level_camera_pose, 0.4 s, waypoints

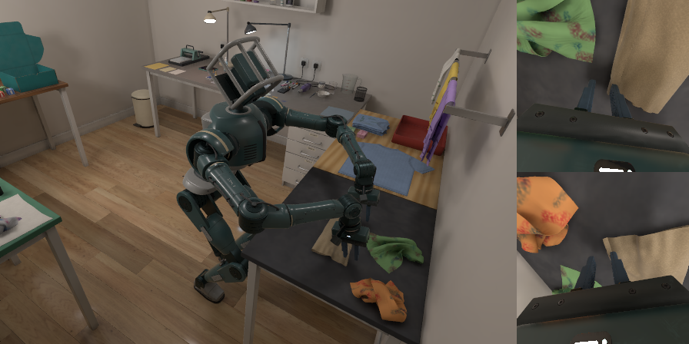R 370 796 688, 24 97 -8, -83 25 50, 27. L 468 796 883, 18 97 -18, -84 24 49, 27. Base. Camera 1592, 4 57 82, 100 -6 0
R593699422524597492417525550027 L617699471518597482416524549027 B500500500

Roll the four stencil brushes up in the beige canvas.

R592693422524597492417525550028 L616694471518597482416525549028
